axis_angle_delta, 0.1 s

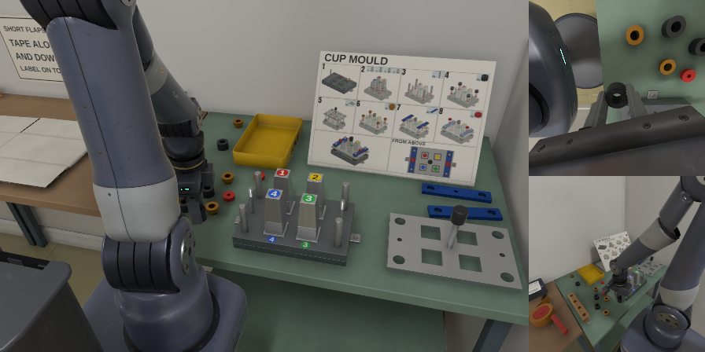R 283 40 101, 0 0 -100, 96 26 0, 31. Base. Camera -297 -297 681, 76 24 -61, 27 -96 -5

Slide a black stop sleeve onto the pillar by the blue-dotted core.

position: 1.0 -2.7 3.0; rotation: -0.31 0.90 -0.31 0.2; gripper: 0.0
